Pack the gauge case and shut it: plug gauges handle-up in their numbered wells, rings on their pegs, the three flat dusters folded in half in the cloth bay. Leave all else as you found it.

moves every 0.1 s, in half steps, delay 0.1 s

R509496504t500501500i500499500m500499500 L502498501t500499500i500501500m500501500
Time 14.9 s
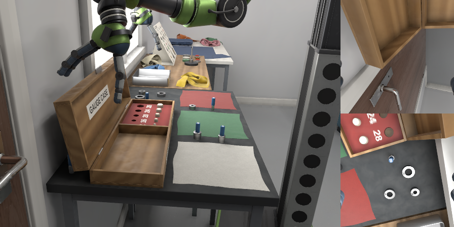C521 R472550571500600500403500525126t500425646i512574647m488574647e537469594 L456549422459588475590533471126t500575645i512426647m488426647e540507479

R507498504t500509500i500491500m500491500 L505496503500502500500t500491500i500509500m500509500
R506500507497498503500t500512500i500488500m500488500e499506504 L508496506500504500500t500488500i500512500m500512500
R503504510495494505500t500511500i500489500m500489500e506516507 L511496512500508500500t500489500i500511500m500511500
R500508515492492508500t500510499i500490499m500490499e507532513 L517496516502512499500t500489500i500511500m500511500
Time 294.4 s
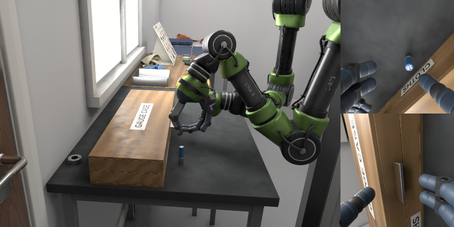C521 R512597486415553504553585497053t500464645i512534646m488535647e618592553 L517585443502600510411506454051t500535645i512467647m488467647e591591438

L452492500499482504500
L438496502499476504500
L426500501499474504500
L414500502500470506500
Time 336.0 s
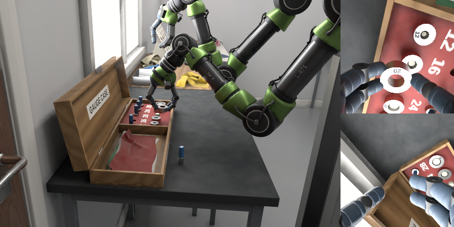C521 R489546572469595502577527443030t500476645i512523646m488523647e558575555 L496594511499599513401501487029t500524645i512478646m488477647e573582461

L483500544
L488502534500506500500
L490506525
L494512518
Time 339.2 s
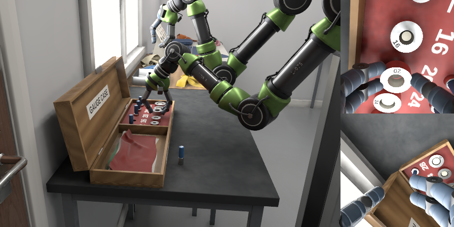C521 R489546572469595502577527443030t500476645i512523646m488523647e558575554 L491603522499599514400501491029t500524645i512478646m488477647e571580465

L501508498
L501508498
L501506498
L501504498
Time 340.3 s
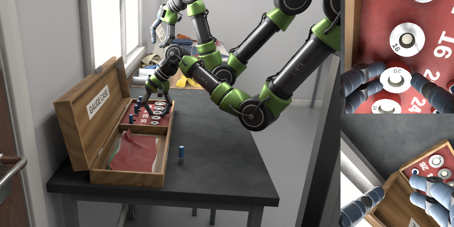C521 R489546572469595502577527443030t500476645i512523646m488523647e558575554 L491605522499599514400501491030t500524645i512477647m488476647e572580465

Lt500503500i500498500m500498500
Lt500503500i500497500m500497500
hold
Lt500501500
Li500499500
Lt500501500
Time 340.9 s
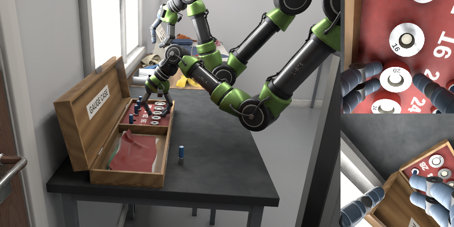C521 R489546572469595502577527443030t500476645i512523646m488523647e558575554 L491605522499599514400501491038t500528645i512473647m488472647e572580465

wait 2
L502492499
L502484499
L502470499
L503462497
L503454495
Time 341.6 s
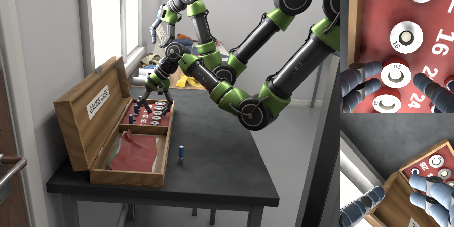C521 R489546572469595502577527443030t500476645i512523646m488523647e558575554 L491602522499599514400500491038t500528645i512473647m488472647e571580465

L504452491
L506456484
L509462473
L515474461498496501500
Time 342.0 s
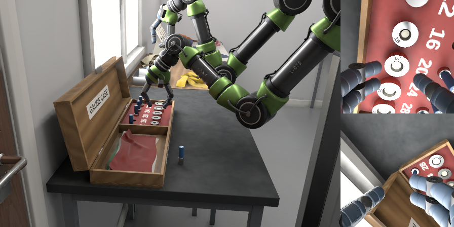C521 R489546572469595502577527443030t500476645i512523646m488523647e558575554 L491595521499599514400500491038t500528645i512473647m488472647e570579466

L520484449498492499500
L523492438496490499500
L526494427496488499500
L529496414496488499500
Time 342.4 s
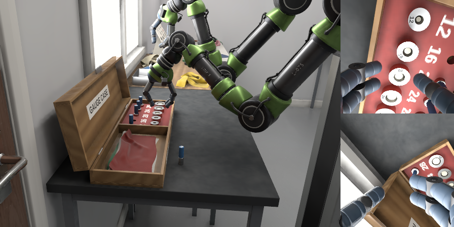C521 R489546572469595502577526443030t500476645i512523646m488523647e558575554 L494592513499599513401500487038t500528645i512473647m488472647e571580463

L533496405496486499500
L537496395496486499500
L541498388494486500500
L540498384494484500500
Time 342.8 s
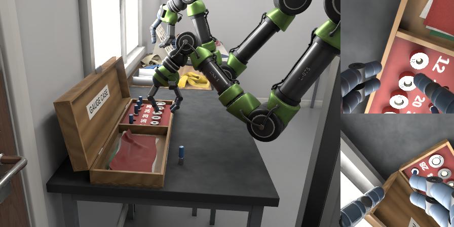C521 R489546572469595502577526443030t500476645i512523646m488523647e558575555 L499592497498599510402500480038t500528645i512473647m488472647e576584457

L539498382494484500500
L534498386493484498500
L529498389493484498500
L523500391493484498500
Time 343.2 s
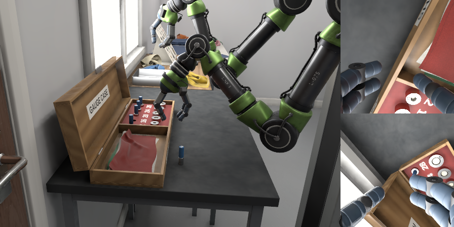C521 R489546572469595502577527443030t500476645i512523646m488523647e558575555 L505592479498600507404500471038t500528645i512473647m488472647e584588448

L521502391493484498500
L518502396493486498500
L516500403493486498500
L515500413495488497500
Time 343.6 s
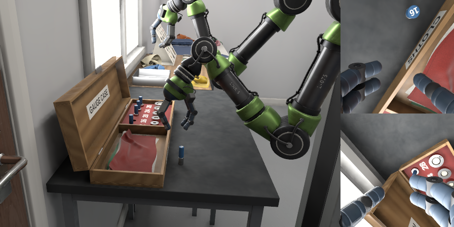C521 R489546572469595502577527443030t500476645i512523646m488523647e558575554 L509592462499600504407500463038t500528645i512473647m488472647e589590443

L513500424496488499500
L510502437496490499500
L510506450496490499500
L508510461496492499500
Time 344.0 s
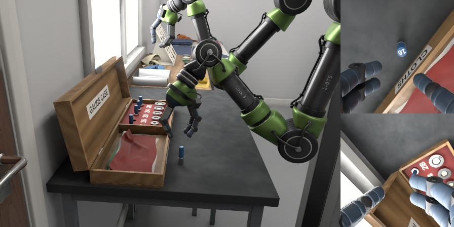C521 R489546572469595502577527443030t500476645i512523646m488523647e558575554 L510593449499600502410500457038t500528645i512473647m488472647e592591439

L506516469
L506522476
L504526484
L504530491
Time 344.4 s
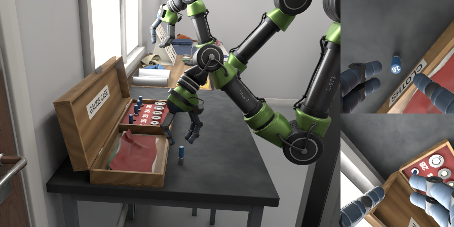C521 R489546572469595502577527443030t500476645i512523646m488523647e558575554 L511595444500600500411500455038t500528645i512473647m488472647e594591438

L503532495
L501534498
L502532499
L502526499
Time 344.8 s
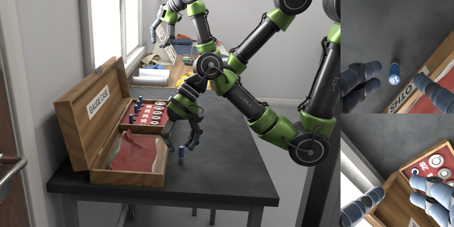C521 R489546572469595502577527443030t500476645i512523646m488523647e558575554 L511601444500600500411500455038t500528645i512473647m488472647e598592437

L502520499
L502512499
hold
hold
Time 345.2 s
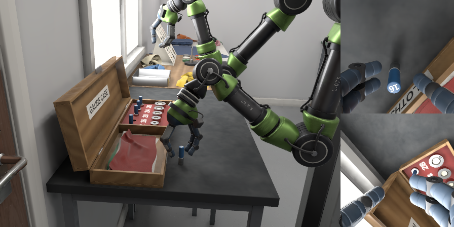C521 R489546572469595502577527443030t500476645i512523646m488523647e558575554 L512604444500600500411500455038t500528645i512473647m488472647e600592437

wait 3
Lt500495500i500506499m500506499
hold
L500500500i500506500m500506500
Lt500495500i500505500m500505500
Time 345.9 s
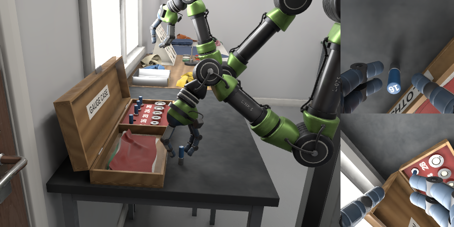C521 R489546572469595502577527443030t500476645i512523646m488523647e558575554 L511604444500600500411500455030t500524645i512478646m488477646e600592437

Lt500495500i500505500m500504500
Li500505500m500505500
L502498499t500495500i500505500m500505500
Lt500496500i500505500m500505500
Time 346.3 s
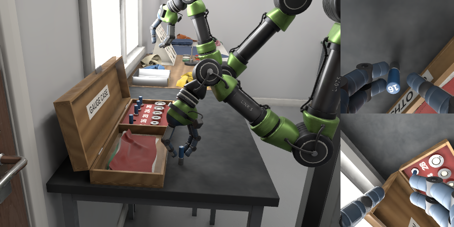C521 R489546572469595502577527443030t500476645i512523646m488523647e558575554 L511604444500600500411500455021t500520645i512482647m488481646e600592437

Lt500495500i500505500m500505500
Lt500495500i500505500m500505500
Lt500495500i500505500m500505500
Lt500495500i500505500m500505500
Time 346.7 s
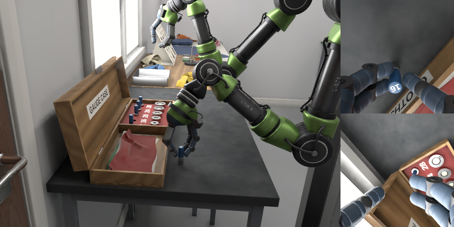C521 R489546572469595502577527443030t500476645i512523646m488523647e558575554 L511604444500600500411500455010t500514645i512488647m488487647e600592437

Lt500501500i500505500m500501500
Lt500497498i500503498m500503498
Lt500492496i500505497m500506497
hold
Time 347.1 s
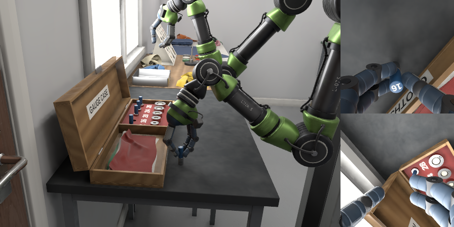C521 R489546572469595502577527443030t500476645i512523646m488523647e558575554 L511604444500600500411500455007t500514646i512491647m488489647e600592437

hold
Lt500494498
hold
hold
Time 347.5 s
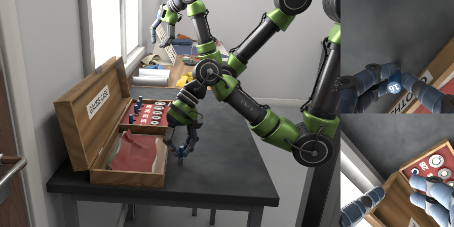C521 R489546572469595502577527443030t500476645i512523646m488523647e558575554 L511604444500600500411500455004t500512645i512491646m488489646e600592437

hold
hold
Lt500493497i500505498m500506498
hold
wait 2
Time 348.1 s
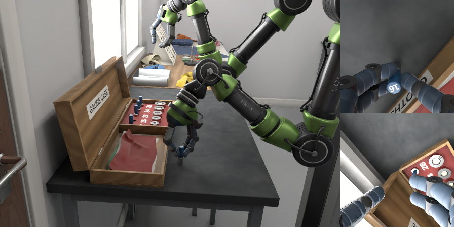C521 R489546572469595502577527443030t500476645i512523646m488523647e558575554 L511604444500600500411500455004t500511644i512491646m488489646e600592437

hold
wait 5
L502492499
L502486499t500495498i500504498
L502478499
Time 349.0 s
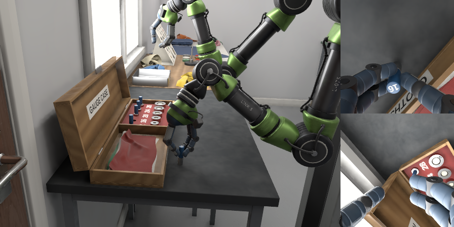C521 R489546572469595502577527443030t500476645i512523646m488523647e558575554 L511604444500600500411500455004t500511644i512491646m488489646e600592437

L502472499t500495499m500506498
L502468499i500503499m500505498
L502464499t500495499
L502462499
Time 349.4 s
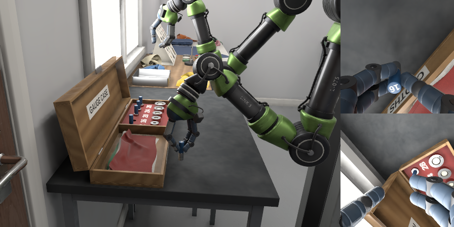C521 R489546572469595502577527443030t500476645i512523646m488523647e558575554 L511600444500600500411500455004t500512645i512491646m488489646e598592437

L502462501
L499464504t500495498
L498466509
L494470516
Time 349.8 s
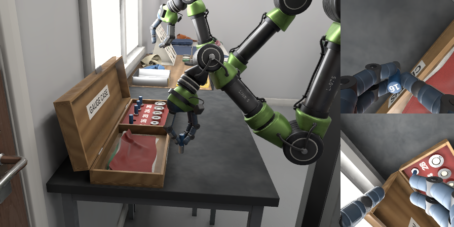C521 R489546572469595502577527443030t500476645i512523646m488523647e558575554 L511594444500600500411500455004t500511645i512491646m488489646e594591438

L491476521
L489484530499502498500
L486490535502504499500i500504499m500506498
L484494541502506499500i500504498
